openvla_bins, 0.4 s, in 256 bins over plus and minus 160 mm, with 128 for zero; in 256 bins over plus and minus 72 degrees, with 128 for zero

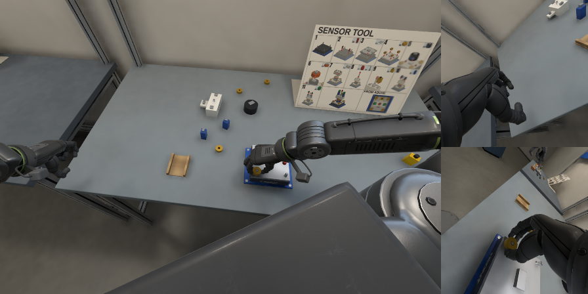R 115 73 575, 0 54 84, -98 -17 12, 22, tips 13 22 104, 21 56 106, 6 57 105, -8 35 47, -18 34 43. L -407 46 508, 0 54 84, -1 84 -54, 20, tips 14 -17 90, 14 -62 92, 5 -36 62, -9 -34 55, -18 -32 50. Base. Head -23 57. Camera 584, 0 -54 -84

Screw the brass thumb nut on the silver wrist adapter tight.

128 128 128 128 103 87 104 128 123 128 128 134 128 128 133 128 128 128 129 128 128 129 128 128 128 128 128 128 64 128 128 128 128 128 128 128 128 128 128 128 128 128 128 128 128 128 128 128 128
